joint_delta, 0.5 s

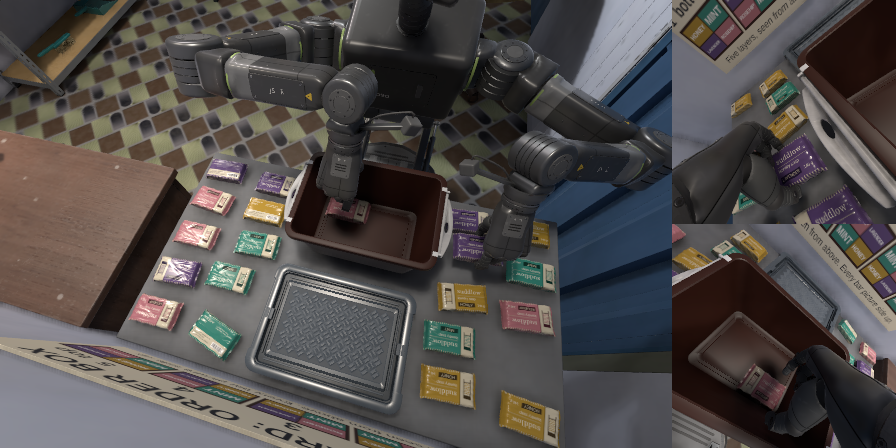R joints 131 27 -87 109 97 -95 82, 454 -45 118, -34 -4 -94, 94 0 -34, 39, tips 16 9 124, 16 83 126, 6 43 69, -10 41 61, -22 40 55. L joints 99 61 -61 125 71 -97 62, 493 247 61, -12 -1 -99, -99 -8 12, 34, tips 15 -13 125, 14 -80 125, 6 -44 70, -10 -40 62, -21 -39 56. Torso joints 104. Base. Camera 782 39 666, -40 -15 -90, -27 96 -4

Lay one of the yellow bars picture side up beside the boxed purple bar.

R548651542543465476394499t500500500i499500500m500500506r500500504l501499504 L702435476394644397478485t501474495i503528494m500500495r500500496l500499496 B500500500
